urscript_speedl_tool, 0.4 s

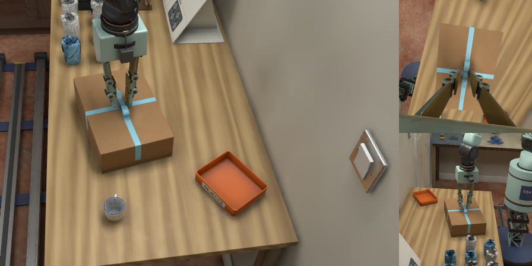R -117 939 954, 0 100 0, 92 0 39, 31. Camera 1067, 8 74 66, 99 -11 0

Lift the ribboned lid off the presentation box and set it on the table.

speedl(in_tool([0.000, 0.001, 0.029, 0.00, 0.00, 0.00]), a=5)
rq_move(211)
